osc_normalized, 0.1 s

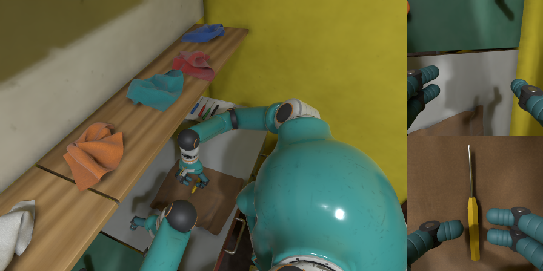R 377 -136 855, 1 9 -100, 98 -19 0, 22, tips 0 -20 130, 12 19 131, -12 19 131. L 437 123 951, 57 0 -82, 80 -20 56, 79, tips 0 49 145, 12 -47 147, -12 -48 147. Base. Camera 155 351 1659, 22 -67 -71, -97 -24 -7

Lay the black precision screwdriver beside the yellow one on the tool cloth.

[0.000, 0.000, 0.000, 0.000, 0.000, 0.000, 0.64, 0.000, 0.000, 0.000, 0.000, 0.000, 0.000, 0.000, 0.000, 0.000, 0.000, 0.000, 0.000, 0.000, 0.000, 0.000, -0.26, 0.000, 0.000, 0.000, 0.000, 0.000, 0.000, 0.000, 0.000, 0.000, 0.000, 0.000, 0.000]
